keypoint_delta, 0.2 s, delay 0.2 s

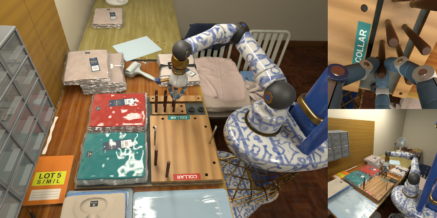R 92 719 725, 0 100 0, 20 0 98, 7, tips 0 -13 147, 10 5 147, -10 6 147. Base. Camera 856, 4 74 67, 100 -5 0

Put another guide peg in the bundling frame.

R504467490501501508498501493t500513492i483491489m517491488
